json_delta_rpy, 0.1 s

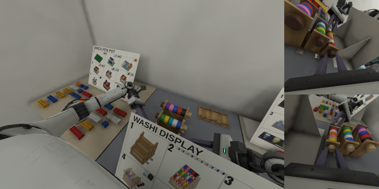R 404 -23 61, 9 79 -61, 99 -2 12, 31. L 408 163 61, -45 -79 -42, -70 1 72, 31. Base. Camera 144 44 514, 67 39 -63, 51 -86 0

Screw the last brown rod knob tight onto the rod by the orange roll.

{"right": {"position": {"x": -0.4, "y": 1.7, "z": 0.1}, "grip": 0.15}, "left": {"grip": 0.16}}
